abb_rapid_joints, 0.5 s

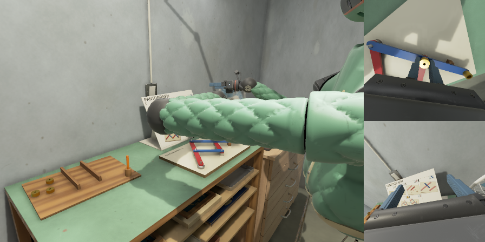R joints -28 57 47 127 49 -34 -145, 623 -667 1183, 100 -3 -7, -5 -97 -23, 110. L joints 84 -12 -93 88 -96 87 37, 544 -412 939, 0 0 -100, -89 -46 0, 23. Torso joints 685. Camera 308 676 1345, 35 -89 -28, -93 -37 0
T_ROB_R: MoveAbsJ [-27.7,56.7,47.0,126.9,48.8,-34.5,-145.5], vmax, fine, tool0;
T_ROB_R: g_MoveTo 110.0;
T_ROB_L: MoveAbsJ [83.9,-12.1,-93.3,87.7,-96.0,87.5,37.3], vmax, fine, tool0;
T_ROB_L: g_MoveTo 23.3;
Set_torso [684.8];

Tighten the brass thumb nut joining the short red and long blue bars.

T_ROB_L: MoveAbsJ [85.3,-12.2,-94.5,87.6,-94.5,86.2,-27.8], vmax, fine, tool0;
T_ROB_L: g_MoveTo 0.1;
